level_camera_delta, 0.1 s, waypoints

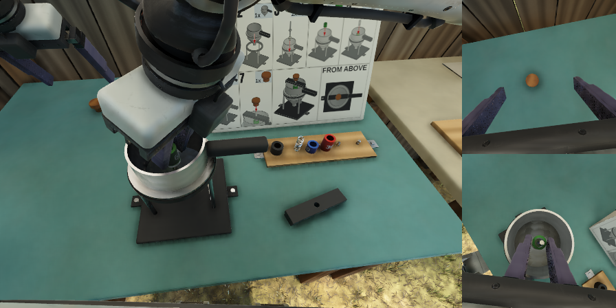R -90 245 195, -32 92 22, 55 0 83, 28. L -348 275 434, -3 91 42, 100 0 7, 128. Base. Camera 397, 0 79 61, 100 0 0

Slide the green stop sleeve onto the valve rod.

R501500500500500500508 L500500500500501499500 B500500500
